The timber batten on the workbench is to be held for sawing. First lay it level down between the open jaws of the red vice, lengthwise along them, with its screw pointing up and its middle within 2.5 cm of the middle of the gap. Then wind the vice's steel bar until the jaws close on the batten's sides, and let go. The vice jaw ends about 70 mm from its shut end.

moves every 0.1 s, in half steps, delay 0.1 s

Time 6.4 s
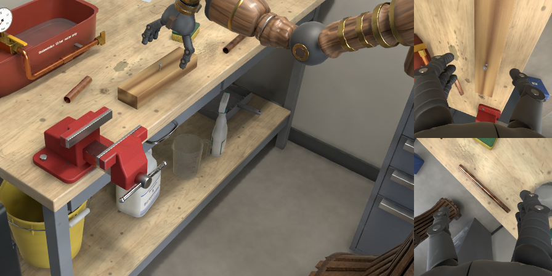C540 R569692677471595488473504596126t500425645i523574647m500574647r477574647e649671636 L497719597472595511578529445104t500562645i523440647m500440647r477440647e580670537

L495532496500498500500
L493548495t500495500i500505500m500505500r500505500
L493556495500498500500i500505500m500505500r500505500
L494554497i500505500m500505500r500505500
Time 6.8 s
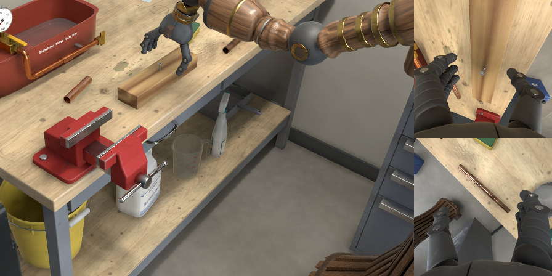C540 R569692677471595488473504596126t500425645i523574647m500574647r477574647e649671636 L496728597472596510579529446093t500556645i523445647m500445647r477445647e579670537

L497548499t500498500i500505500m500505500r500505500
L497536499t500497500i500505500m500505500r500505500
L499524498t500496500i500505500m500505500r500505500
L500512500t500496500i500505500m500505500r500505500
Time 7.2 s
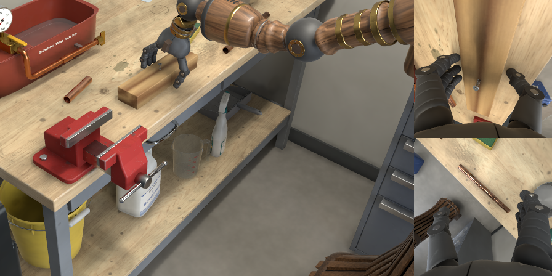C540 R569692677471595488473504596126t500425645i523574647m500574647r477574647e648671636 L495737596472596510579529446086t500555645i523451646m500451646r477451646e577668537

L500512500t500495500i500505500m500505500r500505500
Lt500495500i500505500m500505500r500505500
L498512501t500494500i500505500m500505500r500501500
Lt500493500i500500501m500499500
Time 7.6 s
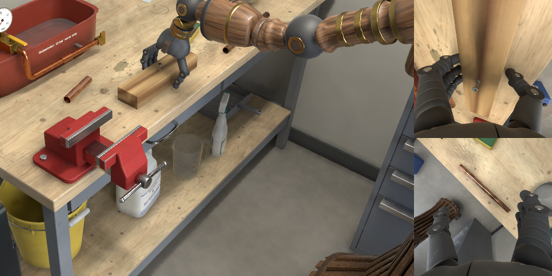C540 R570691677471595488473504596126t500425645i523574647m500574647r477574647e648671636 L495738596473596510579528446079t500552645i523456646m500456646r477455646e576666537

Lt500493500i500499500m500499500r500499500
Lt500493501
Lt500493501
hold
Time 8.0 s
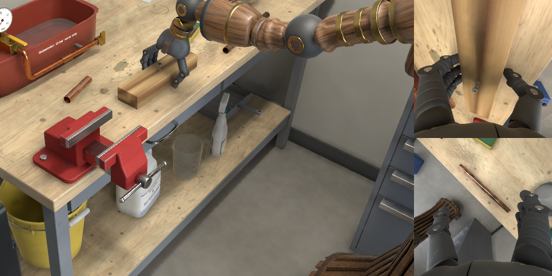C540 R570691677471595488473504596126t500425645i523574647m500574647r477574647e649671636 L495738596473596510579528446076t500548644i523455647m500455646r477455646e575666538

Lt500494500
hold
Lt500495500
Lt500499500
Lt500486499i500507500m500507500r500507500
Lt500473495i500515499m500515499r500515499
L500502500t500463490i500520498m500520498r500520498
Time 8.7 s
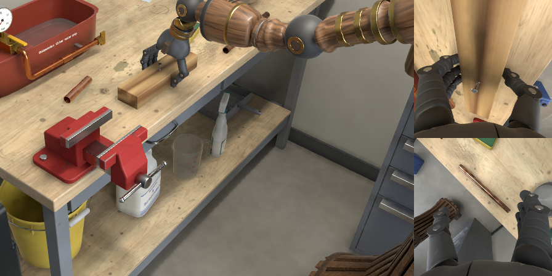C540 R570691677471595488473504596126t500425645i523574647m500574647r477574647e649671636 L495738596473596510579528446070t500544644i523456647m500456646r477455646e576666537

L498500501
L499498503t500463489i500521497m500521497r500521497
Lm500522497
L502498499503502501500
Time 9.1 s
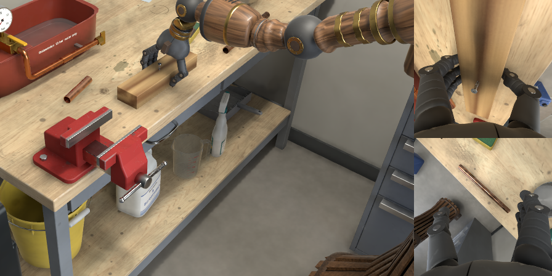C540 R569692677471595488473504596126t500425645i523574647m500574647r477574647e649671636 L494738597473596510579528446067t500541644i523458647m500457647r477457646e576666537

hold
L502498499501500502500
L500498500
L500496500
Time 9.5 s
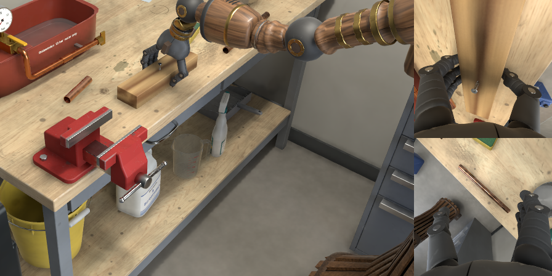C540 R569692677471595488473504596126t500425645i523574647m500574647r477574647e648671636 L495738597473596511579529446066t500541644i523458647m500457647r477457646e576667537

L500484500
L501466497
L502442490
R504498498 L506430472
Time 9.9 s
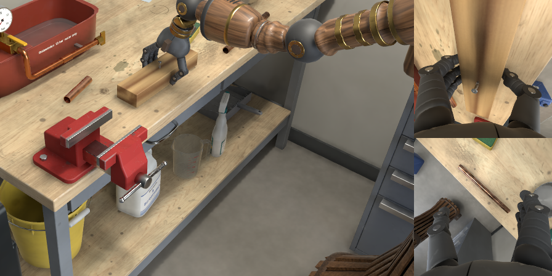C540 R569692677471595488473504596126t500425645i523574647m500574647r477574647e648671636 L494735597472595511579529446066t500541644i523458647m500457647r477457646e577669537

L510438443
L513460414
L515478399
L515484395
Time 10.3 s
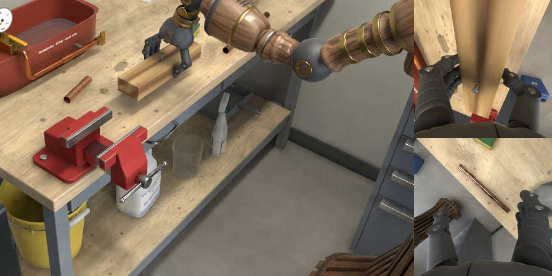C540 R570692677471595488473504596126t500425645i523574647m500574647r477574647e649671636 L497724585472595511579530446066t500541644i523458647m500457647r477457646e582678528

L515488395499500498500
L515488399
L516490410
L513490423
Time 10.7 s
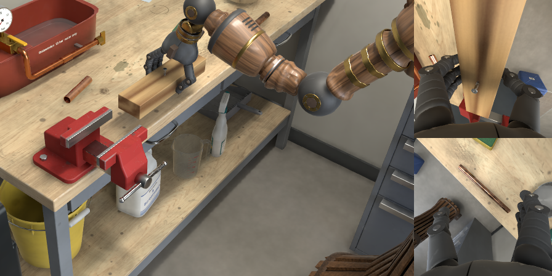C540 R569692677471595488473504596126t500425645i523574647m500574647r477574647e649671636 L500721563473595512579529446066t500541644i523458647m500457647r477457646e585688511

L509492441
L504494457
L503496476
L503496489
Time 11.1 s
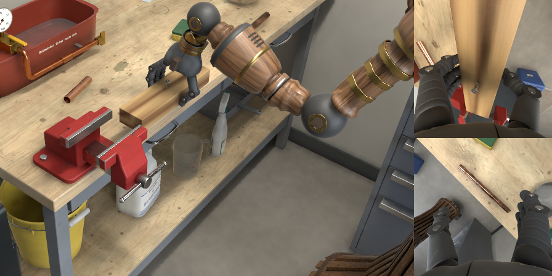C540 R569692677471595488473504596126t500425645i523574647m500574647r477574647e649671636 L502720549473596511579529446066t500541644i523458647m500457647r477457646e586691498

hold
hold
hold
hold
hold
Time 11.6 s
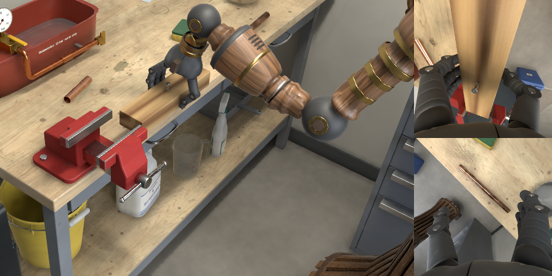C540 R569692677471595488473504596126t500425645i523574647m500574647r477574647e649671636 L502720548473596511579529446066t500541644i523458647m500457647r477457646e586691497

L502494499
hold
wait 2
L496500493497498499500
L492502484496498497500
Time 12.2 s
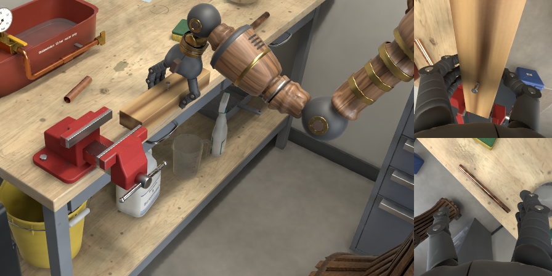C540 R569692677471595488473504596126t500425645i523574647m500574647r477574647e649671636 L502720548473596511579529446066t500541644i523458647m500457647r477457646e586691497

L483502473
L479500464498500501500
L475500457
L471500454498500501500
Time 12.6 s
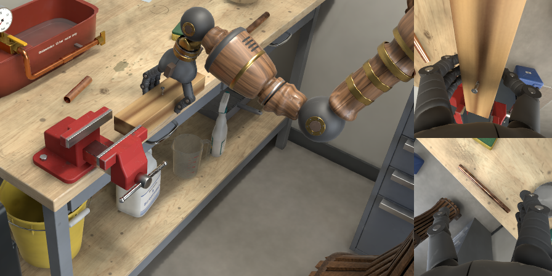C540 R569692677471595488473504596126t500425645i523574647m500574647r477574647e649671636 L498721542474596509580527446066t500541644i523458647m500457647r477457646e583690493

L469500453
L469502455496500502500
L475508461493498504500
L480512470492496506500
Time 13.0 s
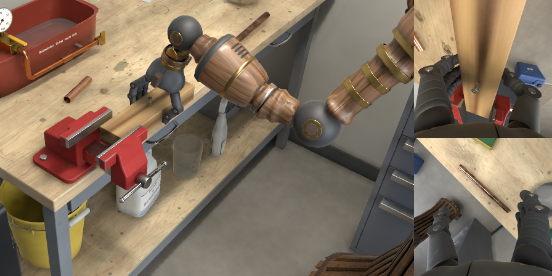C540 R569692677471595488473504596126t500425645i523574647m500574647r477574647e649671636 L491722532473596508580526445066t500541644i523458647m500457647r477457646e579687486

L485516485489496508500
L495518498487496509500
L497518508485494510500
L498518510487492509500
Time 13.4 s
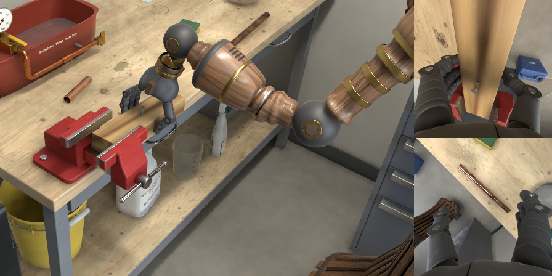C540 R569692677471595488473504596126t500425645i523574647m500574647r477574647e649671636 L488726528468595499580526446066t500541644i523458647m500457647r477457646e579688487

L496514509489492508500
L496510505489492506500
L497506504493494504500
L499502503496496502500
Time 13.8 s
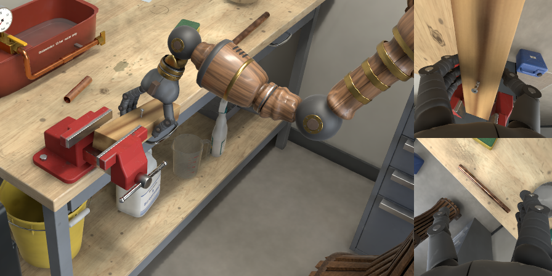C540 R569692677471595488473504596126t500425645i523574647m500574647r477574647e649671636 L486730530463592488581526448066t500541644i523458647m500457647r477457646e582689495

L501502502498498501500
hold
hold
hold
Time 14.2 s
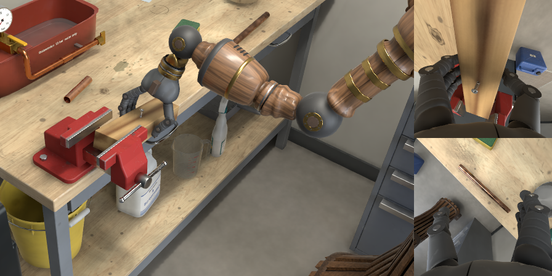C540 R570692677471595488473504596126t500425645i523574647m500574647r477574647e649671636 L486730530462591486582526449066t500541644i523458647m500458646r477457646e582689496

L497504499t500472494i500516498m500516498r500516498
L498504501t500490499i500505500m500505500r500505500
L500504500t500501500i500499500m500499500r500499500
L501504502t500502500i500498500m500498500r500498500
L507504512496500500500t500503500i500497500m500497500r500496500
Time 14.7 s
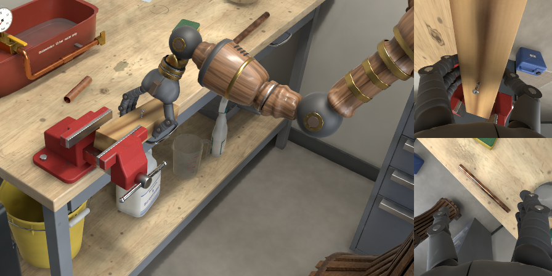C540 R570692677471595488473504596126t500425645i523574647m500574647r477574647e649671636 L486731530462591486582526449069t500543644i523457647m500456646r477456646e582689496

L515508528490498503500t500503500i500496500m500496500r500496500
L526514550485496506500t500510500i500492500m500492500r500493500
L533516562479494507500t500508500i500494500m500495500r500495500
L536516567477492508500m500497500r500497500
